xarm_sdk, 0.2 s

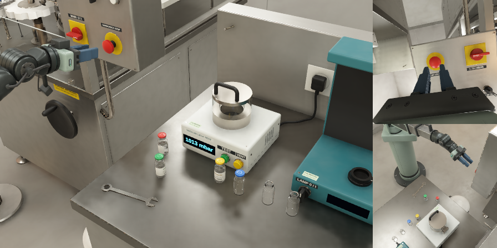R 719 633 220, 68 69 -26, -71 70 0, 25. Camera 840 -425 727, 10 80 -60, 99 -16 -4
arm.set_servo_cartesian([719.1, 633.3, 220.4, 179.9, 74.8, -134.7])
arm.set_gripper_position(229)

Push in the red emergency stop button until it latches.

arm.set_servo_cartesian([693.5, 607.1, 231.4, 179.9, 74.8, -134.7])
arm.set_gripper_position(550)
